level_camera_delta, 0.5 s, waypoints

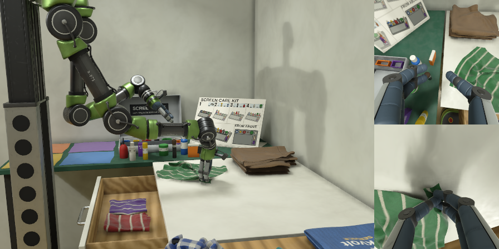R 64 509 1627, -13 99 5, -37 0 -93, 0, tips 0 0 143, 12 2 144, -12 1 146. L -93 313 2001, 64 74 18, 17 9 -98, 35, tips 0 27 146, 12 -26 147, -12 -25 146. Base. Camera 1326, 0 17 99, 100 2 0

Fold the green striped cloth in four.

R500496500500500500502t500482501i500516501m500517500 L505516487491492507499t500499500i500501500m500499500 B500499500
